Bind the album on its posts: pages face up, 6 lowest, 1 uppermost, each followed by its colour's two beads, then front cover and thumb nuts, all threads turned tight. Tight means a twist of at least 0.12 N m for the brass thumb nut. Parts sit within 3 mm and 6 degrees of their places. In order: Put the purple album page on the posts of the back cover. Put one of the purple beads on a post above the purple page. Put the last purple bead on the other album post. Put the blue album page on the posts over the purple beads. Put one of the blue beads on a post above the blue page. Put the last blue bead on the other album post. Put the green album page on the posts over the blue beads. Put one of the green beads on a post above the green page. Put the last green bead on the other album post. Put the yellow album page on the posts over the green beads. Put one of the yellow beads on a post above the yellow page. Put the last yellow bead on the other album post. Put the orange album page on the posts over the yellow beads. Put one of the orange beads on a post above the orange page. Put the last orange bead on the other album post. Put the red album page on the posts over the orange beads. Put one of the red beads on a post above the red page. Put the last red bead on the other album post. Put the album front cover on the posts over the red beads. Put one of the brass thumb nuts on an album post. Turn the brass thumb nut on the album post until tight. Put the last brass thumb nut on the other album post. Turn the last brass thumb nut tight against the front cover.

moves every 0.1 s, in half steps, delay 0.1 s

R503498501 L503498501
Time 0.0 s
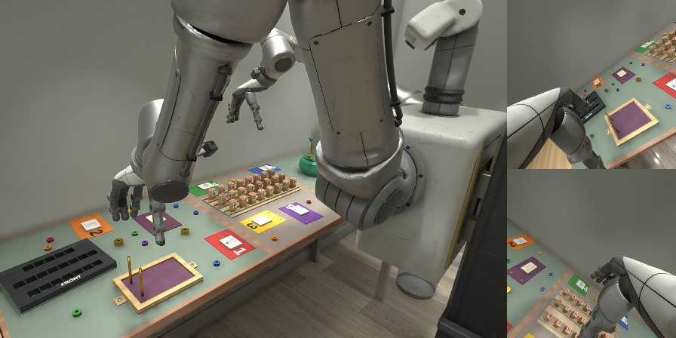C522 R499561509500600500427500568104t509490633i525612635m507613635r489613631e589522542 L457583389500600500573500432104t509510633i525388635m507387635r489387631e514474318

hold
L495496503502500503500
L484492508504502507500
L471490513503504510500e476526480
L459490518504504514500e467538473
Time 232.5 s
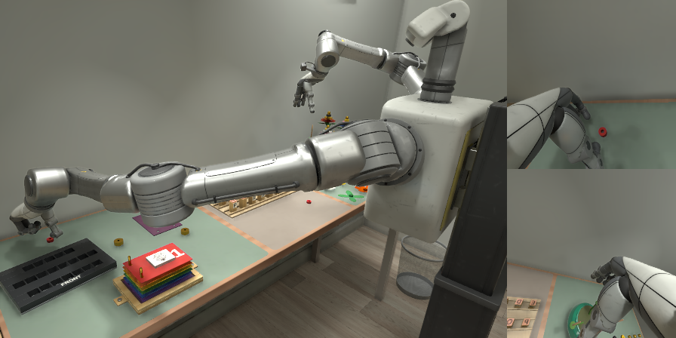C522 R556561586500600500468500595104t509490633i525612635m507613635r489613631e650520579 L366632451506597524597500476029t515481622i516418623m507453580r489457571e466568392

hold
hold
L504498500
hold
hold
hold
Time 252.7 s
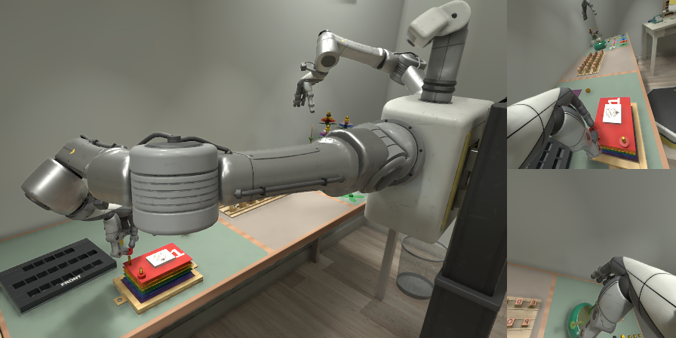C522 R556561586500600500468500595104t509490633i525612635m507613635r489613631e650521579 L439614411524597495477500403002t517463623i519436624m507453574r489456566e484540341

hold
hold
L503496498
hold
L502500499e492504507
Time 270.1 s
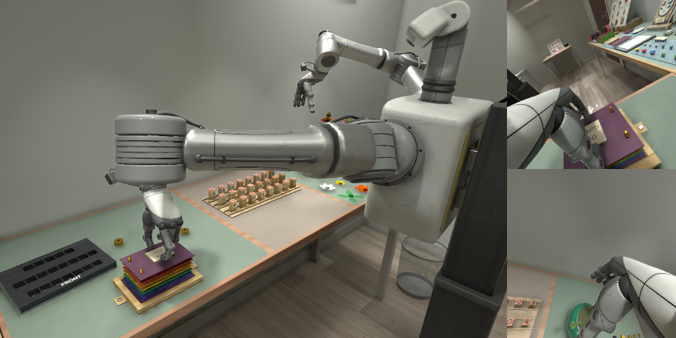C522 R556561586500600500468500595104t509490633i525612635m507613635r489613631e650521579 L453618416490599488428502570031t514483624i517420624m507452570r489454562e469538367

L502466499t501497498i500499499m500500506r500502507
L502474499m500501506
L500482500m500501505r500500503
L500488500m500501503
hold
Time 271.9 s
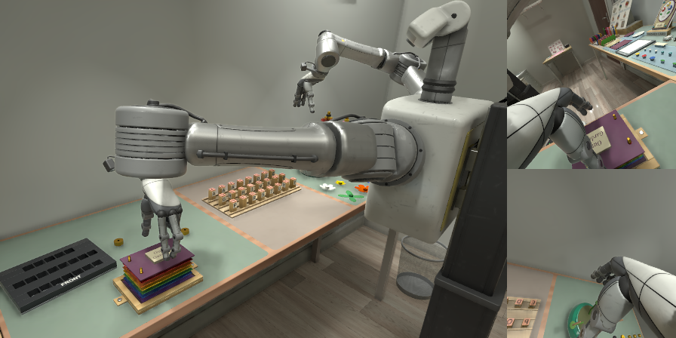C522 R556561586500600500468500595104t509490633i525612635m507613635r489613631e650521579 L453611416490599488428502570104t509509633i526388635m506391635r489457572e470535366

L505500516500492500500t501492500i500507500m500513500
L506502529502486499500t502490500i500509500m500512500
L506506545503478498500t502490500i500509500m500509500
L506508557503470498500t502490500i500510500m500509500
L508508565505468497500t502489500i500511500m500511500e485512549
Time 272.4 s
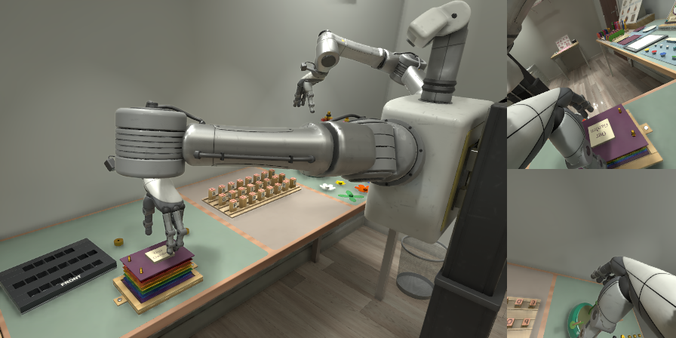C522 R556561586500600500468500595104t509490633i525612635m507613635r489613631e650521579 L454612422492599488421501561082t511498634i526398635m507402635r489457572e468537370

L509510567506466499500t502489500i500511500m500511500
L507508568506466499500t502489500i500511500m500511500
L507508568506466499500t502489500i500511500m500505500
L509510567506464499500i500506500m500505500
L509510567507464500500t500498500i500505500m500504500
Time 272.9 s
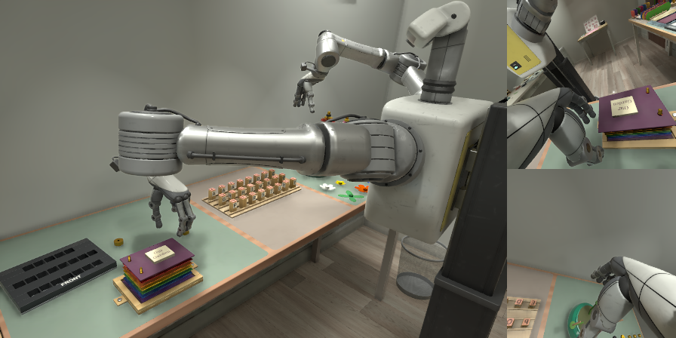C522 R556561586500600500468500595104t509490633i525612635m507613635r489613631e650521579 L456615441497599490406501533049t513482634i526415635m507418635r489457572e465541382

L507510568507466500500t500498500i500504500
L507512568507466500500t500499500i500501500m500501500r500500499e494512536
L509512567507464500500t500494499i500503499m500502499r500499498
L509516562505466501500t500500501i500501500m501500500r500499500
L510526559505466501500t500499500m500501500
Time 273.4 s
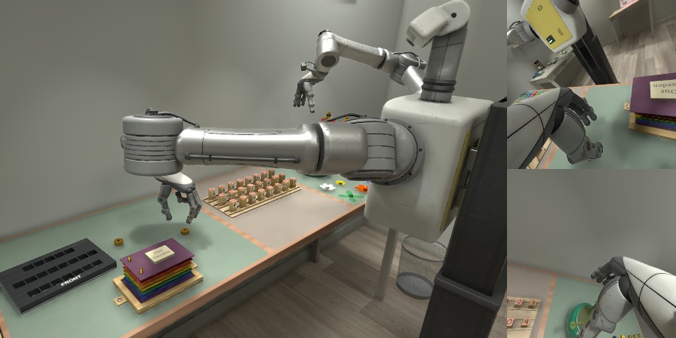C522 R556561586500600500468500595104t509490633i525612635m507613635r489613631e650520579 L458618460500600495400500500039t514477633i526421635m507422635r489457571e464544390

L508530549508470502500t500495500i500503500m500503500r500500499
L504532530506474503500t500501500i500500501m500499500r500501500
L502530515504480502500t500502500i500499500
L502522503504488502500
L502512499504494502500
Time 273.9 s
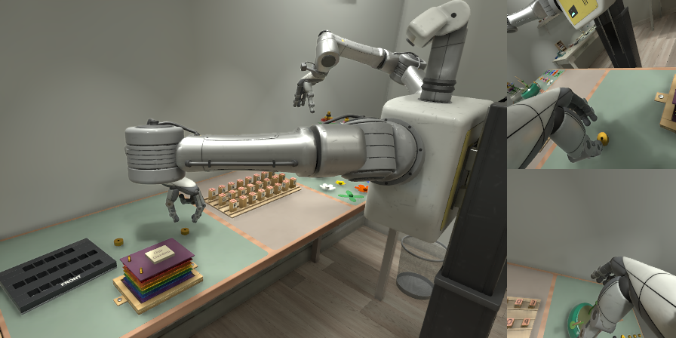C522 R556561586500600500468500595104t509490633i525612635m507613635r489613631e650520579 L459626472500600498404500474037t514476634i526422636m507422635r489457571e464549393

L501506497
L502504499
hold
hold
hold
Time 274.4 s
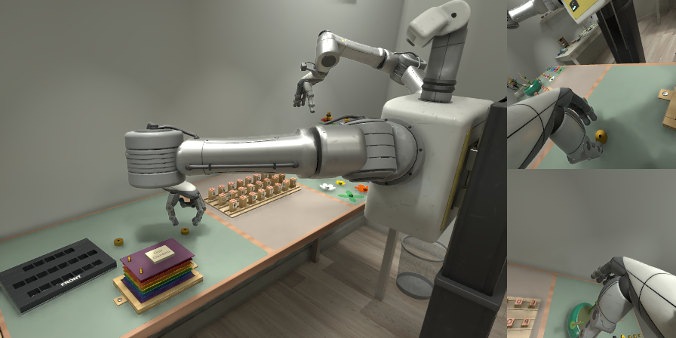C522 R556561586500600500468500595104t509490633i525612635m507613635r489613631e650520579 L459629472499600499404499471039t514477634i526421635m507421635r489457571e464551392

L501506497
L501514497
L499520498e499508514
L499522498502500499500
L499518498
L501516497
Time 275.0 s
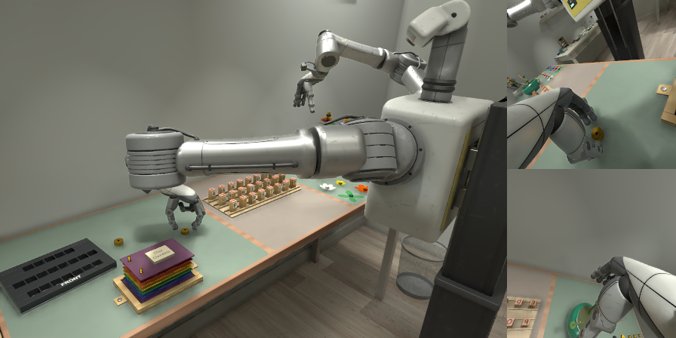C522 R556561586500600500468500595104t509490633i525612635m507613635r489613631e650520579 L459633472500600500404500471039t514477634i526421635m507421635r489457571e464552393

L502510499
L502506499
hold
hold
hold
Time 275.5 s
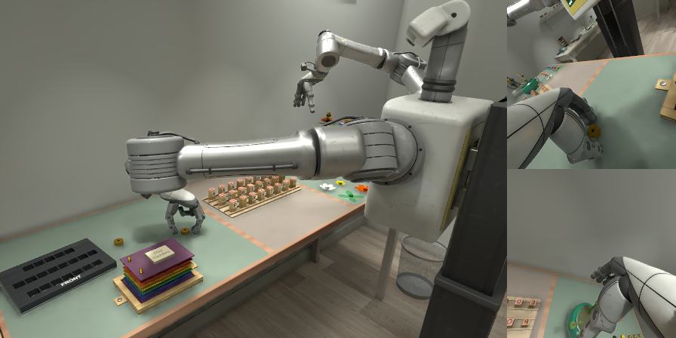C522 R556561586500600500468500595104t509490633i525612635m507613635r489613631e650520579 L458636472500600500404500471039t514477634i526421635m507421635r489457571e464554393

Lt500497500i500503500m500503500
Lt501496500i500504500m500504500
Li500504500m500504500
Lt500497500i500504500m500504500
Lt500497500i500504500m500504500
Li500504500m500504500
Lt500497500i500504500m500504500
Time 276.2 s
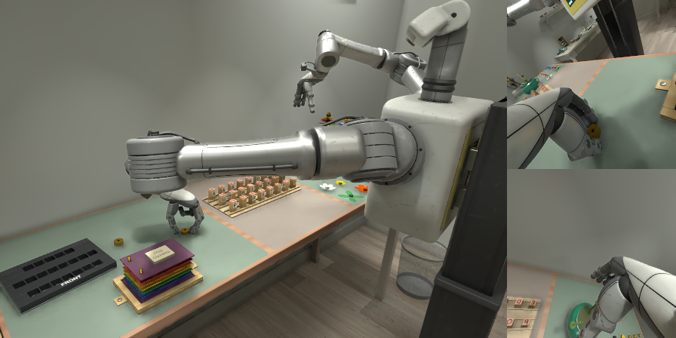C522 R556561586500600500468500595104t509490633i525612635m507613635r489613631e650520579 L458636472500600500404500471030t515473634i526427635m507427635r489457571e464554393

Lt500497500i500504500m500504500
Lt500497500i500504500m500504500
Lt500497500i500504500m500504500
Lt500501500i500505500m500505500
Lt500497499i500501499m500501499
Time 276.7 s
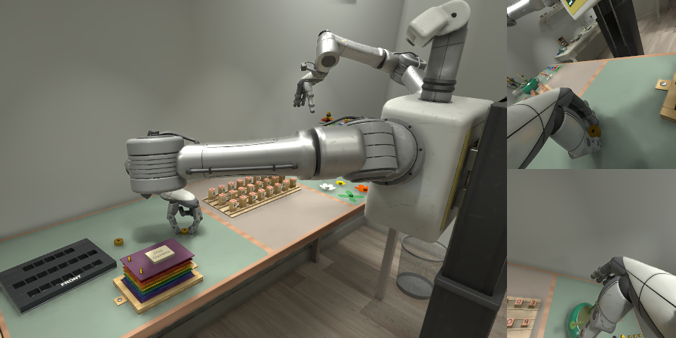C522 R556561586500600500468500595104t509490633i525612635m507613635r489613631e650520579 L458636472500600500404500471020t515469634i526433635m507433635r489457571e464554393

Lt501491498i499502499m500502499r500499498
Lt501486497i499502499m499502498r500500497
L502494499t501488497i499504499m499504498r500500497
L502484499t501489497i499506498m500505498r500500497
L500472496500494500500t500490498i499507498m500506498r500500497
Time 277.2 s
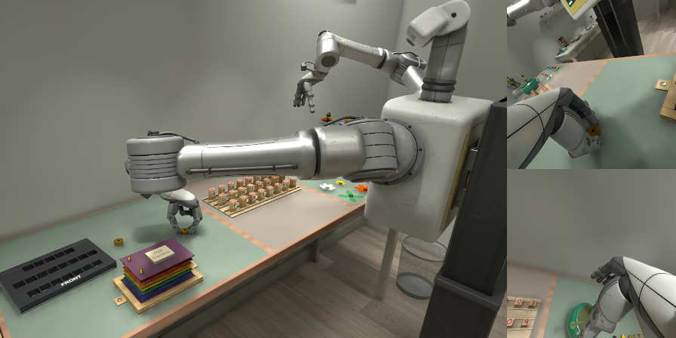C522 R556561586500600500468500595104t509490633i525612635m507613635r489613631e650520579 L458636472500600500404500471018t516467634i526433635m506433635r489457568e464554393

L497466488500486500500t500491498r500500497
L492462475500478500500t500490497r500499497
L486464460500470500500t501489497r500499497
L481468448500466500500t500489497m500504498r500499497
L480472442500464500500t500489497e513468436
